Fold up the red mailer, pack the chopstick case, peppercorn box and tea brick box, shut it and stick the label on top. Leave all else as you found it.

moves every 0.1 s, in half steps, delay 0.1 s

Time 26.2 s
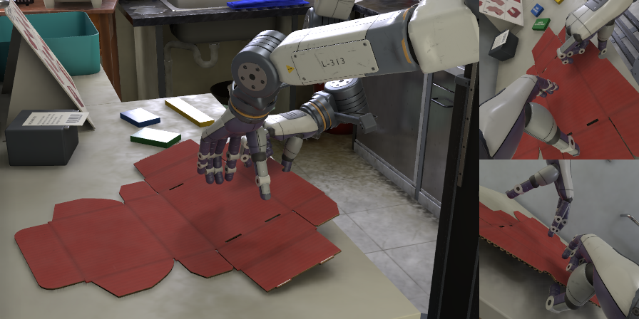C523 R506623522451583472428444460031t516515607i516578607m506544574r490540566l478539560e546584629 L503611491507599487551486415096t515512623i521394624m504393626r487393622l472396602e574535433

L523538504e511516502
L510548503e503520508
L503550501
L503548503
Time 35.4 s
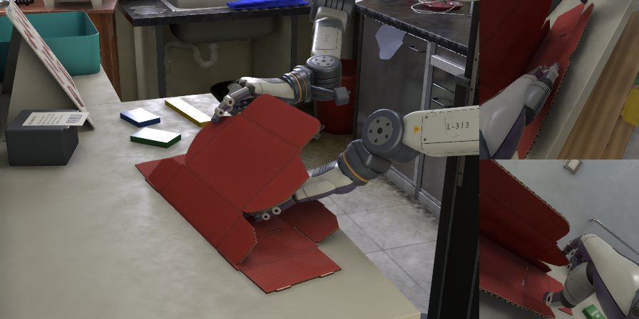C523 R495611546439571466438430465048t514504624i515589624m506544574r490540566l478539560e552574651 L526637500490599503595511472030t555396574i527357596m505346601r482354597l460379588e613563441

R441432467516500473500
R440432465517500470500t501500500e410502463 Lm500514514
R443436468516498468500 Lm500515514
R456436474515498471500
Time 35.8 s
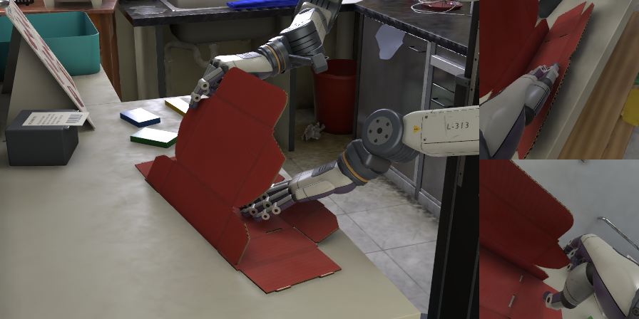C523 R485599540451583473427444460047t515504623i515588624m506544574r490540566l478539560e540575646 L526637500489599503595511472030t555396574i527357596m505346601r483354597l460379588e613563441

R486426490512498476500i500500501 Lm500514514
R511428502510500481500
R515456507i500501500
hold
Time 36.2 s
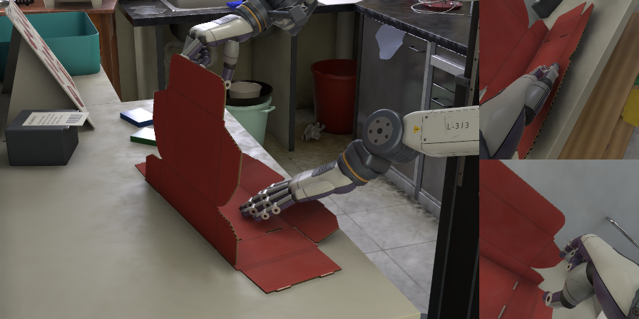C523 R482585538466592481420461455047t515504624i515588625m506544574r490540566l478539560e526573639 L526637500489599503595511472030t555396574i527357596m504346602r483354597l460379588e614563441

hold
hold
hold
Ll500501500
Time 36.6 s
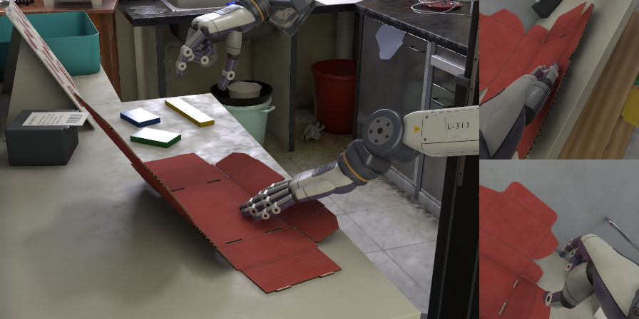C523 R483583539467593481419462455048t515504624i515589624m506544574r490540566l478539560e526573638 L526637500489599503595511472030t555396574i527357596m504346602r483354597l460379588e614563441

Lm501514513
R497502499
Ll499496495
Lm501514513
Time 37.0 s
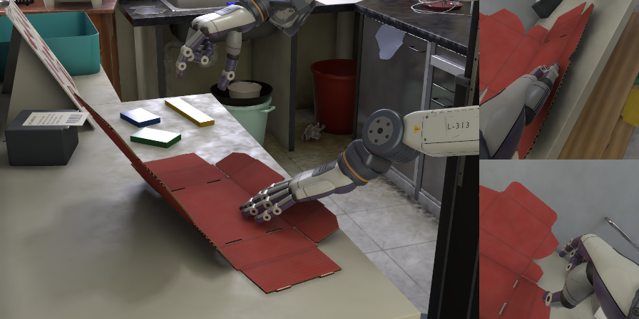C523 R483584539467593481419462455048t515504624i515589624m506544574r490540566l478539560e526573638 L526637500489599503595511472030t555396574i527357596m504347602r483354597l461382591e614563441

hold
hold
R536530504501500497500t500503497i500495493 L501472497e479482482
R572558510t501509490i501489483 L495436498496500489500e470466471
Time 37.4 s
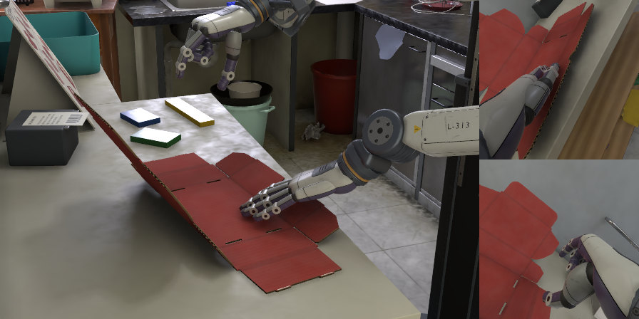C523 R482584538467593481419462455048t515504624i515589624m506544574r490540566l478539560e526573638 L526637500489599503595511472030t555396574i527357596m504347602r483354597l460379588e614563441

R594574512503498497500t501511486i501491488 L473426495496514489500m500511509
R593574510t500510496i500495500m500500499r500500499l501500499e569510526 L452438497493532488500m499495496
R584580501501500497500t499499497i500500497m500500501r500500501l501500500e562512513 L433458493491546486500m499490491
R570584487t499501498i500499498m500499500r500500501 L422470491491554486500m499489490
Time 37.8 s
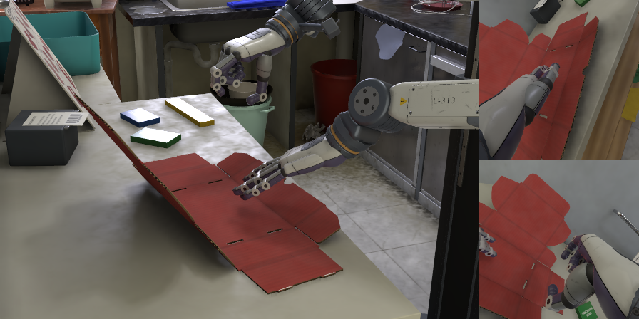C523 R496595541469593483419464454032t516514613i516578611m506544574r490540566l478539560e538576643 L523626499494600501594506467023t555396574i527357596m505361615r483354597l460379588e604555434

R555588469501500497500t500509494i501491494m500500498r500500498l500500498 L416474486491556486500m500492492
R545592454t500500496i500501498m500500499r499500500l500500501 L414472487491556486500
R536594442t500502500i500497498r500500499l500500499e532532443 L414472487491556486500
R529588440t500495498i499505499m500500502r500500501l500500501e523528442 L422474491491554486500
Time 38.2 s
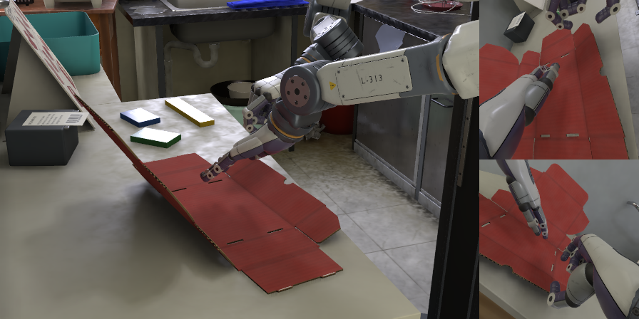C523 R511614536470594483418466454023t515520609i516573609m506543573r490540565l479539558e549581639 L506620496504600493572493431030t555396574i527357596m504347603r483354597l460379588e579540432

R515558460m500500501 L449482495497536491500
L481492501
R502502499 L500500500500502500500
Ri500501500 Ll500501500
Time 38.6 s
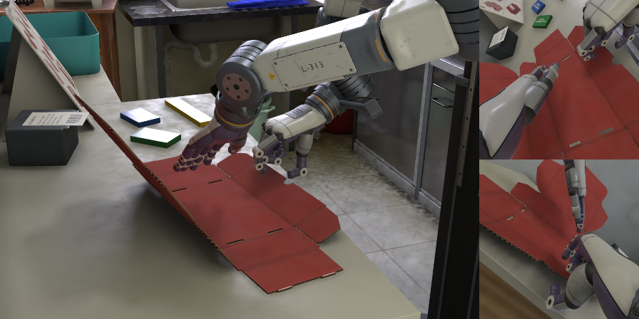C523 R514626528470594484418466454030t515516608i516577608m506543574r490540566l479539559e553584631 L495616494508599488552486416030t555396574i527357596m504347602r483354597l460379588e566534438

R500500500
Lt503502501i500502502r500498498
Lt519519511i498508509m500507506r500500499l501500500
Lt522547530i496522520m500521516r501507508l502500500
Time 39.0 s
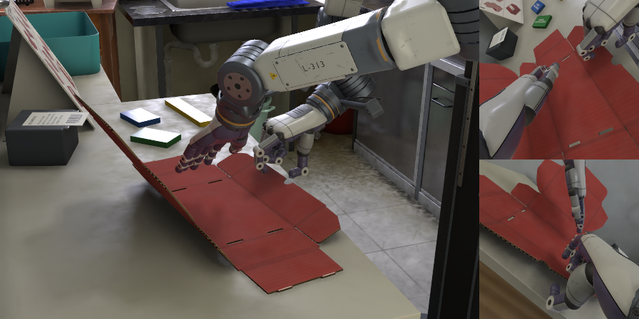C523 R515626528470594483418466454031t516515607i516579608m506543574r490540566l479539559e553584631 L496616494508599488552486416030t556396574i527357597m504347602r483354597l461382591e566534438

Lt501575544i495531524m500536520r503523519l505505505
Lt458591541i496525517m499531515r504527520l508509508
Lt441574523i498514507m499523508r504525515l508511509
Lt456540507i499509504m500514503r502516507l506508506
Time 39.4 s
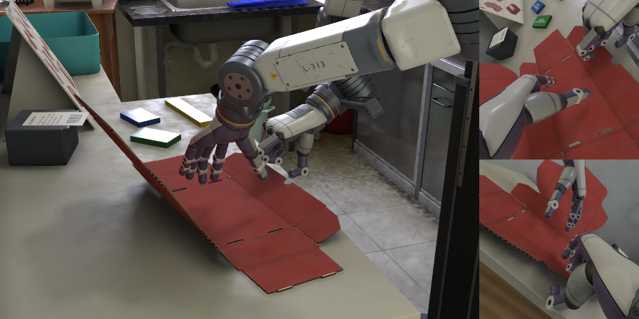C523 R515626528470594483418466454031t516515607i516579608m506543574r490540566l479539559e552584631 L496616494508599488552486416069t564467618i522385620m504380622r485373613l466387596e566534438

Lt481520497r501512504
Lt491508498l501501501
R499502498 L500506500t494496499i500511501m500512500r500515501l501508504
R497506497500502500500 L502516499
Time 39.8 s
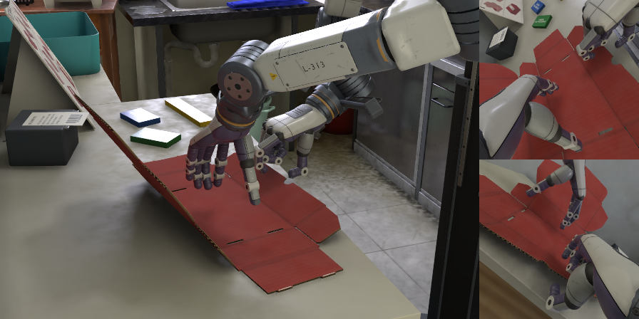C523 R515626528470594483418466454031t516515607i516579608m506543574r490540566l479539559e552584631 L496616494508599488552486416096t521509624i521394624m504393625r487391621l471396602e566534438

R496508495 L503526501500502500500t498492501i500506500m500505500r500506500
R494508496 L503530501m500501500r500503500
R494506496500502500500 L503530501i500500501m500502500
R494508496 L503530501500502500500i500501500
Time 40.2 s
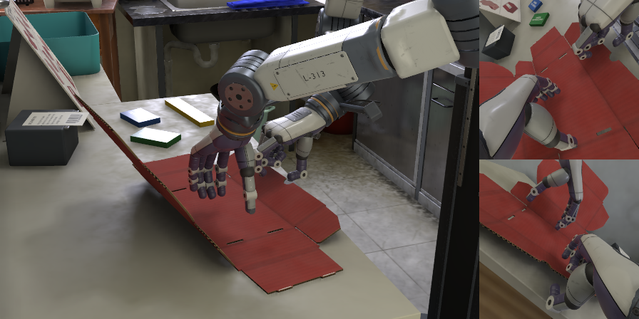C523 R514628527470594484418466454031t516515607i516579608m506543574r490540566l479539559e553585630 L496620494508599488551486415085t515502624i521404625m504402625r487402621l472403606e566537439

L502534499m500502500
R499504498 L500540500
R491500493498500501500 L500534500
R473500484498500505500 L503530497
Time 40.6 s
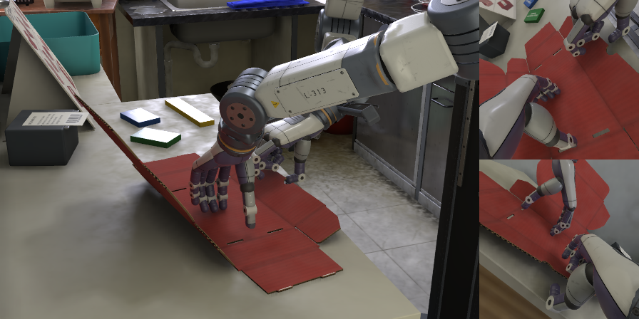C523 R513629526470594484417466455031t516515607i516579608m506543574r490540566l479539559e553585629 L496626495507599488550487415081t515502625i521406625m505407625r487404621l472403606e566540441

R463490482492500514500 Lm499496501
R472476487488500524500 Li500497500
R482464492483500530500e503500509 L502526495494500496500i500496500m499494501
R485460493482500532500e501500508
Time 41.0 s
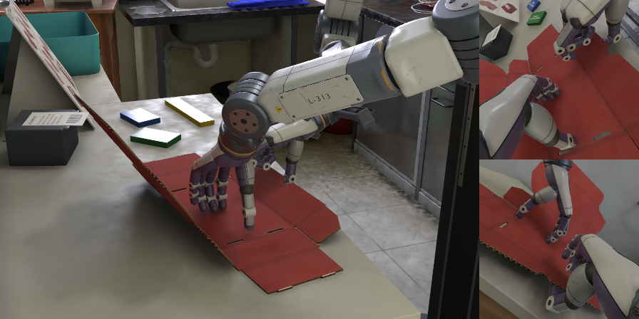C523 R509627523464591480420459456031t516515607i516579608m506543574r490540566l479539559e552585627 L496626495505599491551490414079t515502625i521407625m505408625r487404621l472403606e567542441

R477462489485500529500e494500500 Li499495500m498493501
R466466483489500521500t500501499 L503526497m498493501
R453470477493500511500t500502499 Li499494500m498492501
R445476473t501503498 Lm499492501
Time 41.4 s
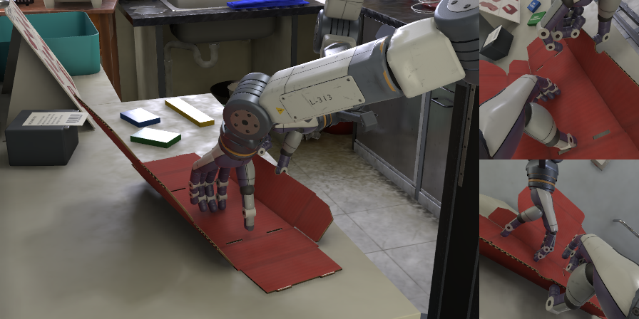C523 R504618521445578470431438462032t515514608i516579608m506543574r490540566l479539559e551585628 L496626495504600491551490414081t515502625i521406626m504407625r487404621l472403606e567542441

R442490470
R439502469 Li501495499
R443516472
R451524478 Lm500493501
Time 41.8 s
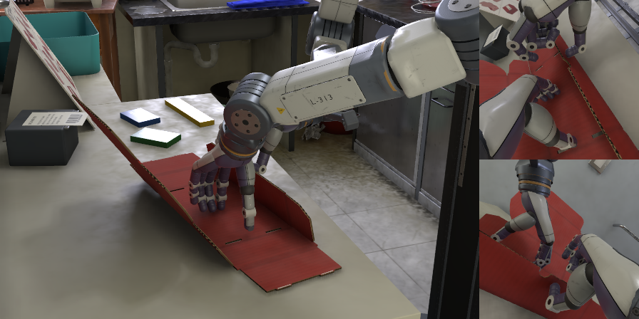C523 R496615517444577469433436463031t516515607i516579608m506543574r490540566l479539559e546586623 L496626495504600491551490414082t515502625i520405626m503405625r487404621l472403606e568542441

R465522485
R480514492e488500490 Li501496499
Re490498495 Li501496498m499492501
Rt500499500
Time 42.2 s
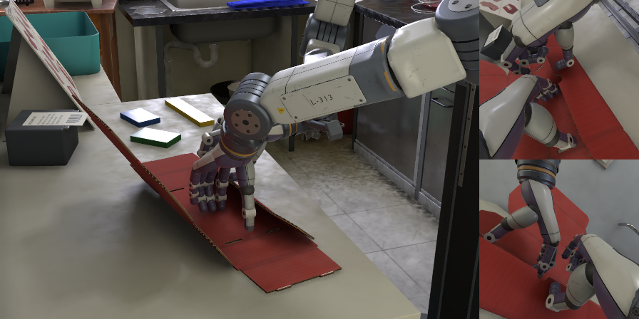C523 R489618513444577469433436463029t516517606i516579608m506543574r490540566l479539559e543586619 L496626495504600491551491415082t515502625i520405626m504405625r487404621l472403606e568542441

R491508499 Li501497499m500492501
R496506501t499495505i499504507 Li500501501
R518496521507502489500t499488515i499513517 Li500503501
R541490542511502477500t493481517i499515516 Li500504501m500490502
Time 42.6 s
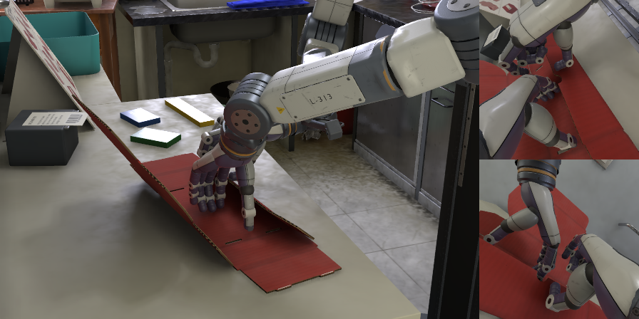C523 R489618513444577469433436463030t516516607i516580609m506543574r490540566l479539559e543586619 L496626495504600491551490415084t515502625i521401624m504406624r487404621l472403606e567542441

R546494562511500466500t498483513e511488560 Li499505501
R535502572508500459500t501492505e497480567
R509506582501502451500t503499501e482468577 Li499505501m500489502
R484506585492506445500e469456584 Li499506501m500488502
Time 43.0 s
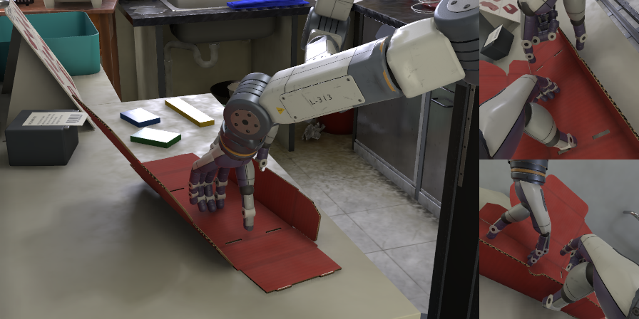C523 R497616524460588475421453460057t513497625i514595625m506543574r490540566l479539559e545584629 L496626495504600491551490415083t515502625i521402625m504407625r487404621l472403606e567542441

R463514584486506445500e455444587
R450524578482504447500e448436583 Lm500487502
R441536575481504447500e442432575 Li500504500
R440540567480504452500e443434559
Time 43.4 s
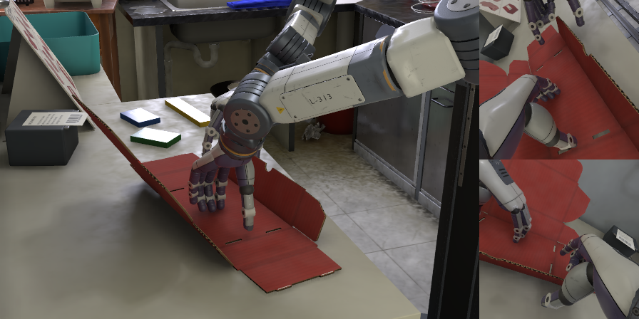C523 R493619540493595468408482465056t515498625i515595625m506543574r490540566l479539559e537574646 L496626495504600491551490415081t515502625i521405626m504406625r487404621l472403606e567542441

R455528545486504469500i500501500e460454536 Lm499486501
R477512517 Li500499500
Li500497500m499485501
hold
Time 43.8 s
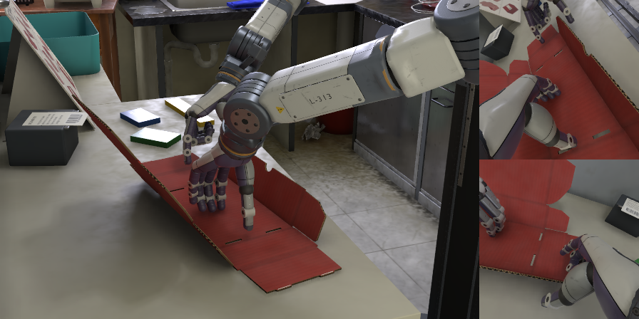C523 R486624549513590459405500468056t515498625i514596625m506543574r490540566l479539559e529565654 L496626495504600491551490415080t515502625i521408626m504406625r487404621l472403606e568542441

Li500497500
hold
Lm499485501
R494504500
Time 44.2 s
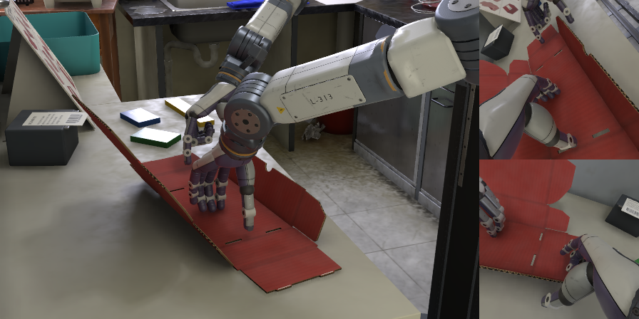C523 R486624549513591460405500468056t515498625i514596625m506543574r490540566l479539559e529565654 L496626495504600491551490415082t515502625i521405626m504405625r487404621l472403606e568542441

hold
hold
Lm498485500
hold
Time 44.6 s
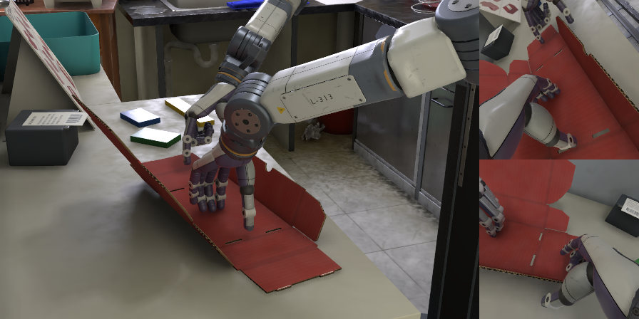C523 R486624549513591460405500468056t515498625i514596625m506543574r490540566l479539559e529565654 L496626495504600491551491415082t515502625i521404626m504405625r487404621l472403606e568542441

Lm498484500
R483500494 Li500501500
R460494485
R441492473 Li501501500
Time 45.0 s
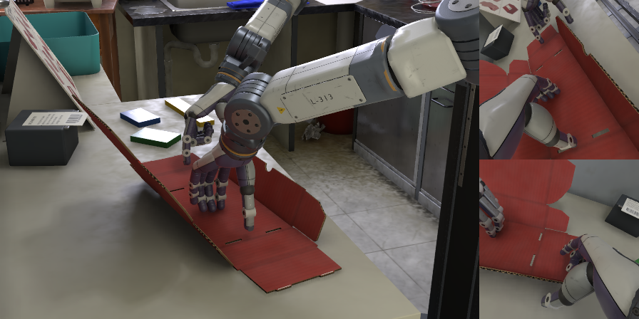C523 R485624549513591460405500468056t515498625i514596625m506543574r490540566l479539559e528565653 L496626495504600491551490415083t515502625i521404626m504405625r487404621l472403606e568542441

R434496465499498498500
R444500453499492498500
R466502438500482500500
R499502428502476499500t501502500
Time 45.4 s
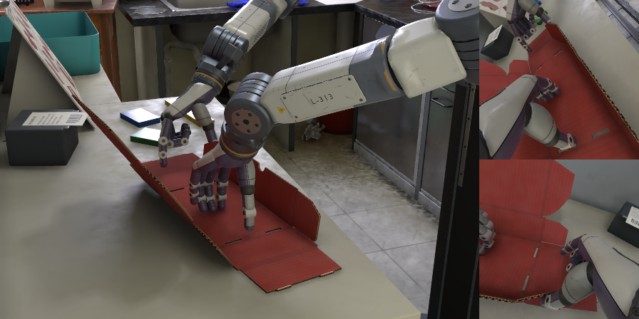C523 R475623543514590460406500467058t515497625i514596625m506543574r490540566l479539559e521566646 L496626495504600491551490415082t515502625i521405625m504405625r487404621l472403606e568542441

R531504429502476499500
R553506431504484500500t503502500e497522456
R560508433508492504500 Lm499484501
R547506444506498504500
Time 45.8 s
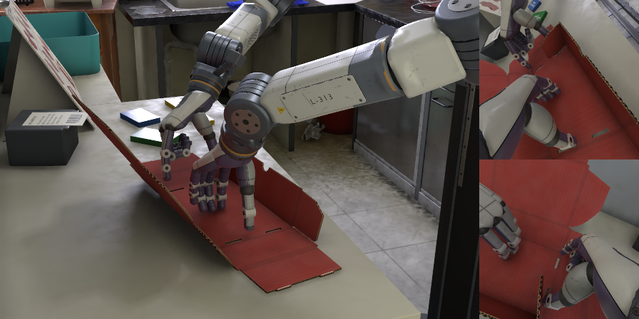C523 R479623529520591464412501452056t513499624i514596625m506543574r490540566l479539559e516568637 L496626495504600491551490415082t515502625i521405625m504405625r487404621l472403606e568542441

R526504467503500503500t503499500
R490502508500500500500 Lm499483500
R457500552499496498500t501498500
R434498582497494497500
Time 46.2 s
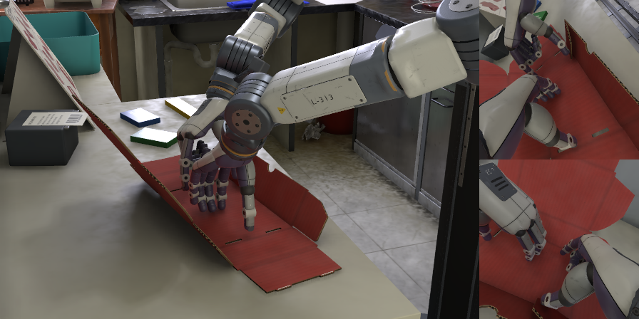C523 R486623522518593467413500451055t517500625i515596625m506543574r490540566l479539559e518572631 L496626495503600491551491415082t515502625i521405625m504404625r487404621l472403606e568542441

R427498591494492496500
R428498587494490496500t499499500 Lm498484500
R426498581497490497500t498500500
R418498554497486497500
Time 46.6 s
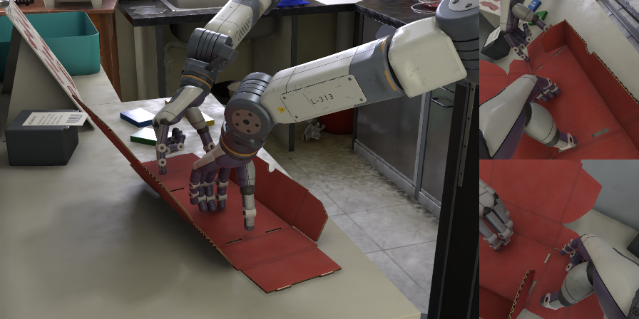C523 R473622539522591466416500446057t517498624i515596625m506543574r490540566l479539559e512560644 L496626495504600491551490415082t515502625i521405625m504404625r487404621l472403606e568542441

R406502516499482498500
R419502472499480498500e440476448
R463506441499486498500
R510508447500492500500
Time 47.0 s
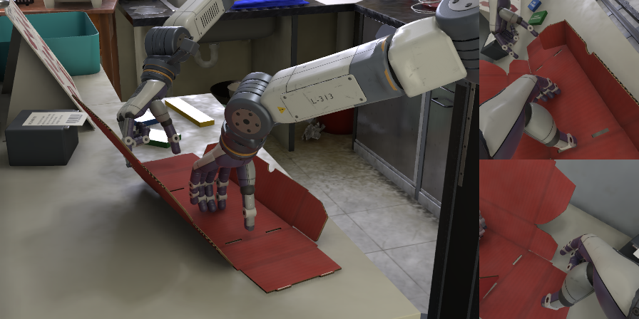C523 R457622543527591467422500437057t515498624i515596625m506543574r490540566l479539559e501551642 L496626495504600491551490415082t515502625i521405625m504405625r487404621l472403606e568542441

R542508480 Li499500500
R555504511500502500500
R565506525499506498500i501499500
R570506510499512498500
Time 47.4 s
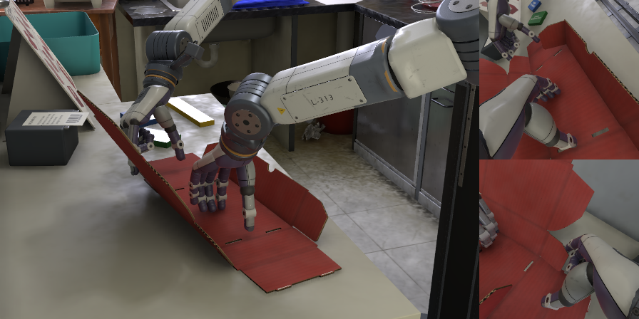C523 R463622538527591468424500435057t515498624i514597625m506543574r490540566l479539559e502553640 L496626495504600491551491415082t515502625i521405625m504404625r487404621l472403606e568542441

R568504483500522500500i501498500
R553504453500526500500
R533506428502524499500i501498501
R514506412504516500500
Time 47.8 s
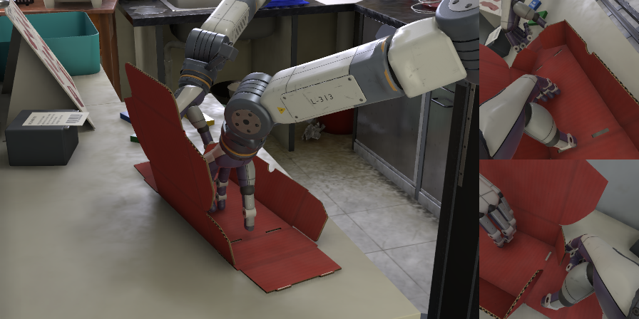C523 R475623538524591465418500443057t515498624i515596625m506543574r490540566l479539559e511560644 L496626495504600491551490415082t515502625i521405625m504405625r487404621l472403606e568542441

R509508403508508504500
R507506421508502504500t502501500
R504504454 Li501500500
R492502503t502500500
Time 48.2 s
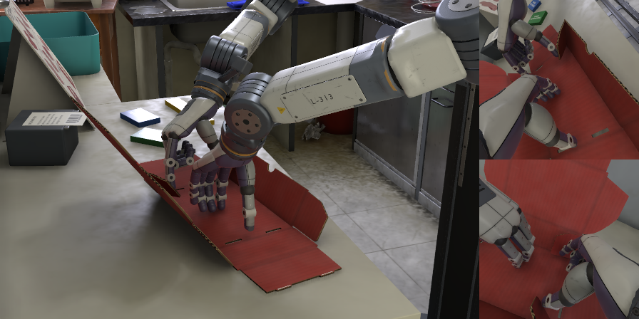C523 R480623520519592466412500452055t514498624i515594626m506543574r490540566l479539559e514571628 L496626495504600491551490415082t515502625i521405625m504404625r487404621l472403606e568542441

R482500549i500501499e493476545
R472496581497500499500e492460571
R469494590t500499500i500502499
R475496571i499502500 Li500499500
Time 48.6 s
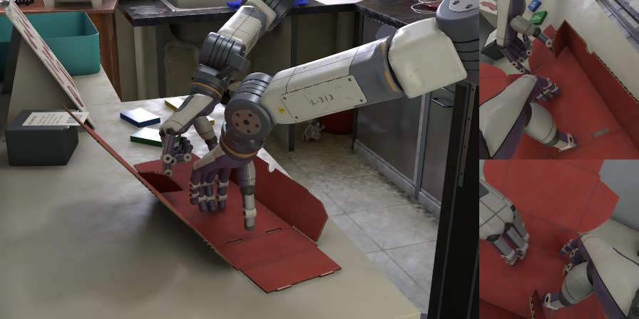C523 R478622527518593467412500452055t516499624i516594625m506543574r490540566l479539559e513568634 L496626495504600491551490415082t515502625i521405626m504404625r487404621l472403606e568542441

R486498537t499500500i499501500
R493502509499500498500 Li499499500
hold
hold
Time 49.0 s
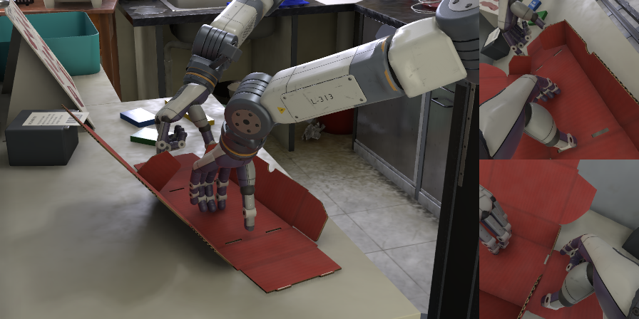C523 R475621536519592466412500452056t515498624i515596625m506543574r490540566l479539559e513563642 L496626495504600491551490415083t515502625i521404626m504404625r487404621l472403606e568542441

Li500501500
Re509510497
Re527526492
Re543540488
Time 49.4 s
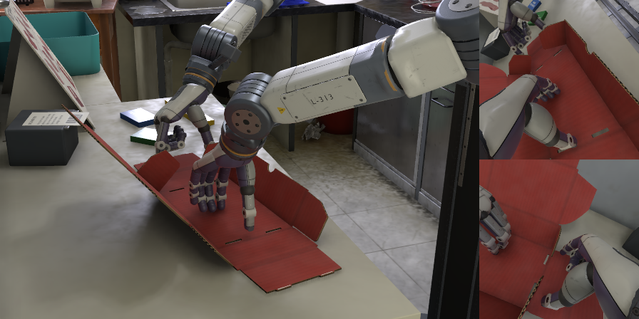C523 R475621536519592466412500452056t515498624i515596625m506543574r490540566l479539559e514563642 L496626495504600491551490415083t515502625i521405625m504405625r487404621l472403606e568542441

Re549544484
Re554546478
Re556544473
Re558544468 Lm499485501
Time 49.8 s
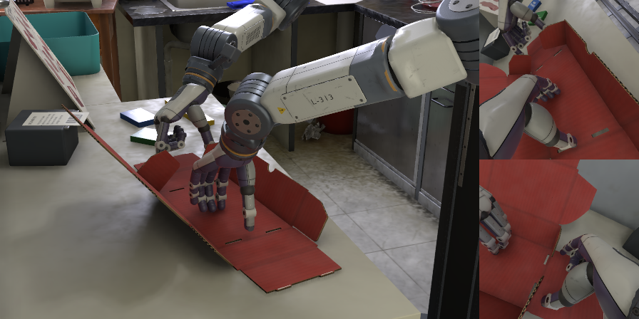C523 R475621536519592466412500452056t515498624i515596625m506543574r490540566l479539559e523571639 L496626495504600491551490415082t515502625i521405625m504404625r487404621l472403606e568542440

Re543532473
hold
hold
R488504513501478508500t500502500i500497500
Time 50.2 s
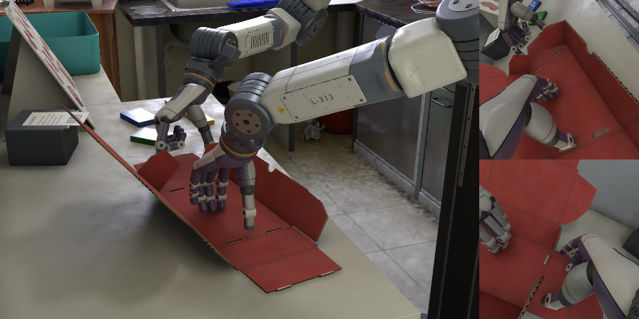C523 R475621536519592466412500452056t515498624i515596625m506543574r490540566l479539559e531578635 L496626495504600491551491415082t515502625i521405625m504405625r487404621l472403606e568542441

R479502525500458517500t500508498i500489492
R472502534499448522500t500511491i500487488
R475502535499446522500t500512485i501488483
R473502538499446522500t502511490i501497499
